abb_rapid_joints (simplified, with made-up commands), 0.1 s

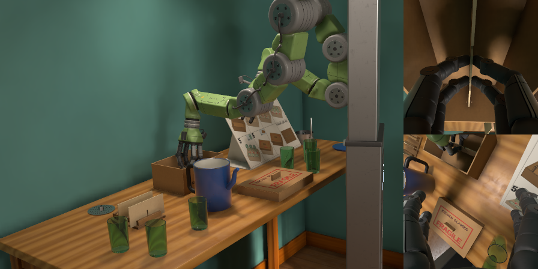R joints 13 -37 24 136 163 131 -145, 338 -129 234, 35 44 -83, 19 -90 -39, 126, tips 18 -74 147, 18 74 147, -18 74 147, -18 -74 147. L joints -26 14 21 57 25 -115 44, 526 43 67, 8 23 -97, -94 33 0, 0, tips 18 8 146, 18 -7 146, -18 -8 146, -18 7 147. Torso joints 827. Base. Camera -213 1800 640, 35 -91 -23, -94 -34 -7
T_ROB_R: MoveAbsJ [13.3,-36.7,23.5,136.1,163.5,131.3,-144.6], v10, fine, tool0;
T_ROB_R: g_MoveTo 126.1;
T_ROB_R: Set_thumb [18.4,-73.8,146.7];
T_ROB_R: Set_index [18.4,73.6,146.7];
T_ROB_R: Set_middle [-18.4,73.6,146.7];
T_ROB_R: Set_ring [-18.4,-73.6,146.7];
T_ROB_L: MoveAbsJ [-26.3,14.3,21.1,57.1,24.6,-115.4,44.5], v10, fine, tool0;
T_ROB_L: g_MoveTo 0.0;
T_ROB_L: Set_thumb [18.4,7.8,146.1];
T_ROB_L: Set_index [18.4,-7.4,146.2];
T_ROB_L: Set_middle [-18.4,-7.7,146.5];
T_ROB_L: Set_ring [-18.4,7.2,146.5];
Set_torso [827.3];
Set_base [0.0,0.0,0.0];

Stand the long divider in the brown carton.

T_ROB_L: MoveAbsJ [-26.3,14.3,21.0,57.0,24.6,-115.2,44.4], v10, fine, tool0;
T_ROB_L: g_MoveTo 1.2;
T_ROB_L: Set_thumb [18.4,9.8,146.1];
T_ROB_L: Set_index [18.4,-7.8,145.9];
T_ROB_L: Set_middle [-18.4,-8.2,146.1];
T_ROB_L: Set_ring [-18.4,9.2,146.5];
Set_base [-0.1,0.2,0.0];
